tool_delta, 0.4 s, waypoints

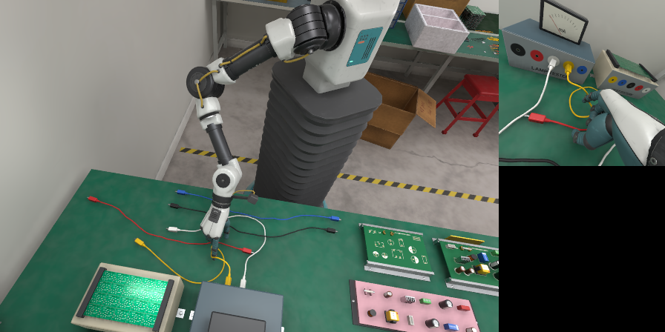R -24 837 336, 17 97 -15, -48 -5 -88, 28, tips 15 25 124, 21 105 124, 6 32 83, -10 40 66, -22 39 59. Base. Camera 870, 6 78 62, 100 -8 0

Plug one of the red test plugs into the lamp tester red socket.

R523496466500500500501t500500500i500500500m500502495r500500500l501500500 B500500500
